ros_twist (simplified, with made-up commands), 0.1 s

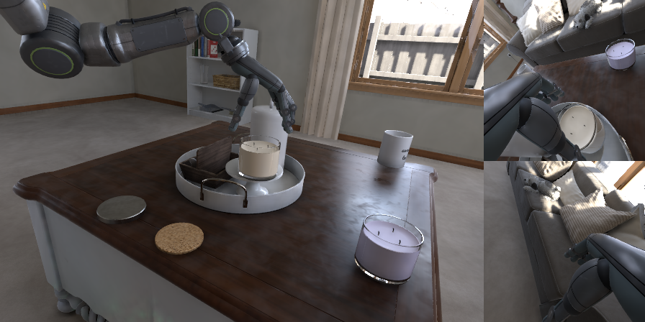R 567 -451 798, 0 0 -100, 100 0 0, 114, tips 18 -13 147, 25 124 148, 5 125 149, -15 125 145, -33 123 122. L 600 485 698, 0 0 -100, -100 8 0, 114, tips 18 13 147, 25 -124 148, 5 -125 149, -15 -125 145, -33 -123 122. Camera 391 -140 871, 24 90 -38, 97 -23 6

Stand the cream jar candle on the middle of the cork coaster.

right_twist: {linear: {x: 0.000, y: 0.000, z: 0.000}, angular: {x: 0.00, y: 0.00, z: 0.00}}
right_gripper: {position: 0.114}
right_thumb: {thumb_x: 0.000, thumb_y: 0.000, thumb_z: 0.000}
right_index: {index_x: 0.000, index_y: 0.000, index_z: 0.000}
right_middle: {middle_x: 0.000, middle_y: 0.000, middle_z: 0.000}
right_ring: {ring_x: 0.000, ring_y: 0.000, ring_z: 0.000}
right_little: {little_x: 0.000, little_y: 0.000, little_z: 0.000}
left_twist: {linear: {x: -0.004, y: 0.006, z: -0.108}, angular: {x: 0.00, y: 0.00, z: 0.00}}
left_gripper: {position: 0.114}
left_thumb: {thumb_x: 0.000, thumb_y: 0.000, thumb_z: 0.000}
left_index: {index_x: 0.000, index_y: 0.000, index_z: 0.000}
left_middle: {middle_x: 0.000, middle_y: 0.000, middle_z: 0.000}
left_ring: {ring_x: 0.000, ring_y: 0.000, ring_z: 0.000}
left_little: {little_x: 0.000, little_y: 0.000, little_z: 0.000}
